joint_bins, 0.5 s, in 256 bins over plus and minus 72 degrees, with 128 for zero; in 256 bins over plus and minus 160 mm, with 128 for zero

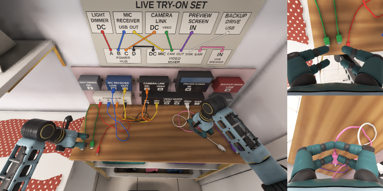R joints 11 37 -20 109 37 -103 -6, 421 -275 72, 2 -3 -100, 84 54 0, 0, tips 19 -6 109, 19 6 109, -19 11 108, -19 -12 108. L joints -20 30 11 128 40 -96 101, 348 302 82, 17 -16 -97, -3 -99 16, 24, tips 19 21 110, 19 -20 109, -19 -20 109, -19 20 109. Torso joints 833. Base. Head 0 49. Camera 131 0 671, 66 0 -75, 0 -100 0

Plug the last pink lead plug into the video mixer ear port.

143 136 118 111 140 140 66 1 128 128 128 128 128 128 128 128 128 128 128 128 128 128 128 128 128 128 128 56 128 128 128 128 128 128 128 128 128 128 128 128 128 128 128 128 128 128
